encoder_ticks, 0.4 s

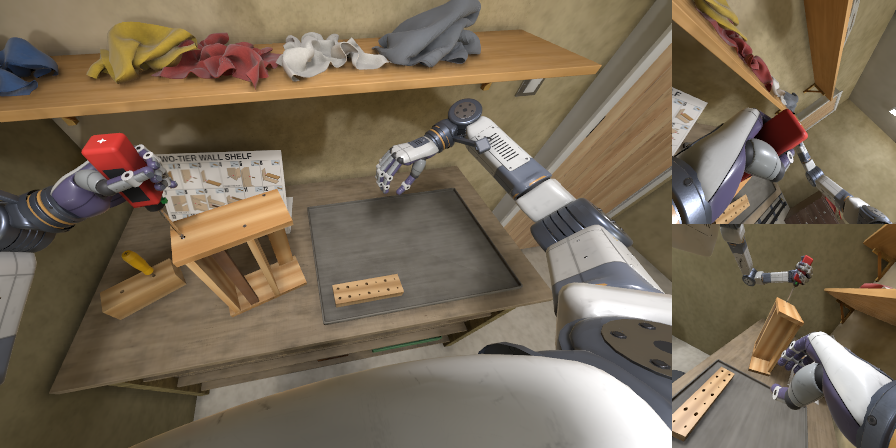R joints 51 50 -40 74 123 -94 -69, 519 -267 312, -20 39 -90, 2 92 40, 30, tips 15 24 124, 21 69 125, 4 69 126, -12 70 122, -28 72 109. L joints 18 47 -4 111 136 -56 28, 451 173 509, -40 -91 11, -91 39 -11, 0, tips 20 -41 118, 21 -54 120, 6 -43 118, -11 -42 111, -27 -60 110. Torso joints 872. Base. Head -14 52. Camera 120 -20 737, 60 -15 -79, -24 -97 0
2626,2617,1596,2888,3447,982,1264,30,15,24,124,21,69,125,4,69,126,-12,70,122,-28,72,109,2256,2586,2003,3309,3593,1408,2361,0,20,-41,118,21,-54,120,6,-43,118,-11,-42,111,-27,-60,110,872,0,0,2048,1890,2640

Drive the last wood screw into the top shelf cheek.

2630,2611,1594,2881,3444,981,1265,31,15,24,124,21,69,125,4,70,126,-12,69,122,-27,72,109,2249,2572,1998,3290,3599,1393,2350,0,20,-79,94,20,-34,112,5,-40,117,-11,-41,110,-23,-57,109,871,0,0,2048,1891,2640
